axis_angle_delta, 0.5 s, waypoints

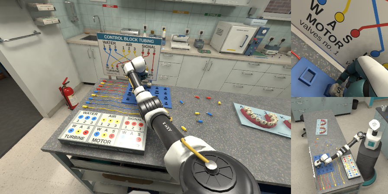R 619 -589 921, -7 -6 -100, 62 -78 1, 12, tips 15 26 125, 16 62 125, 6 44 74, -10 40 66, -21 40 59. Base. Head -46 35. Camera 100 -68 1385, 51 -58 -63, -71 -70 7

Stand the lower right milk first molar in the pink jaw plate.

position: -0.1 0.0 3.2; rotation: 0.05 0.09 0.99 0.3; gripper: 0.0; thumb: 0.2 1.8 -0.4; index: 0.3 -1.6 -0.5; middle: 0.0 0.0 -0.5; ring: 0.0 0.0 -0.6; little: 0.1 0.0 -0.4
base: 0.0 0.0 0.0
